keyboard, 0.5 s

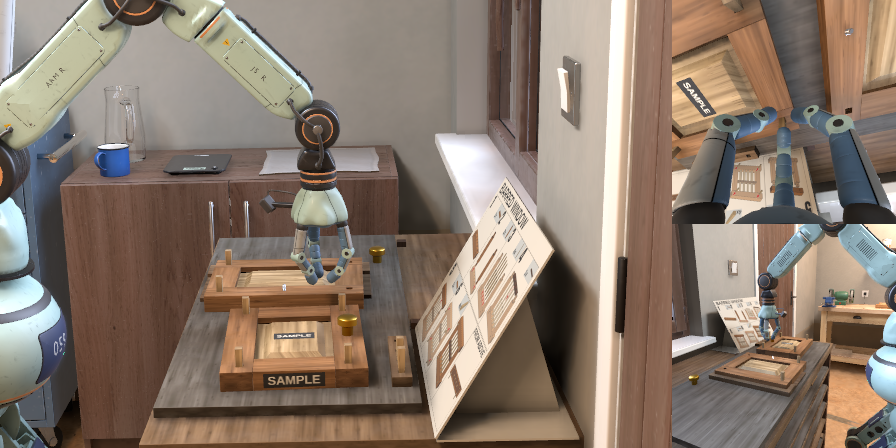R -39 563 1777, 0 100 1, 72 0 70, 20, tips 0 -18 147, 15 9 146, -16 9 147. Base. Camera 672, -1 26 97, 100 2 0

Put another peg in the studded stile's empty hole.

> d67 f1 s113
